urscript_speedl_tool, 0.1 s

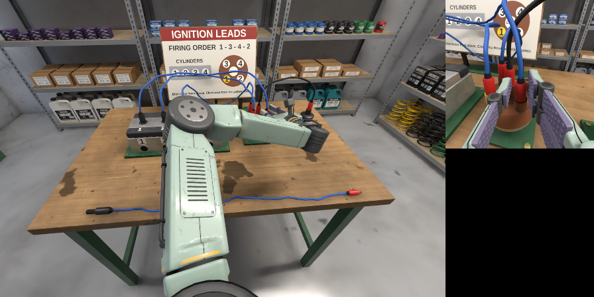R 178 387 653, -32 20 93, 94 -1 33, 25. Base. Head -6 42. Camera 540, 0 66 75, 100 0 0

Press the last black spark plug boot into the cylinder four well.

speedl(in_tool([0.001, 0.001, -0.070, 0.00, 0.00, 0.00]), a=5)
rq_move(190)
set_base([0.000, 0.000, 0.00])
set_head([0.00, 0.00])
